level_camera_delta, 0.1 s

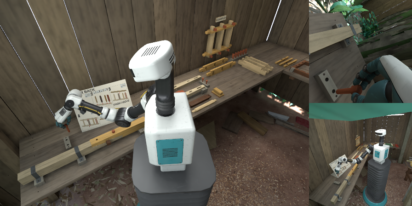R -614 818 774, -27 94 22, -64 -1 -77, 12, tips 16 33 124, 24 60 125, 6 60 125, -10 42 56, -22 41 51. Base. Camera 1019, -4 65 76, 100 6 0

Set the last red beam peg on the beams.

R555500487499489499488t502518493i498490497m499491496r499502499l500501499 B500500500
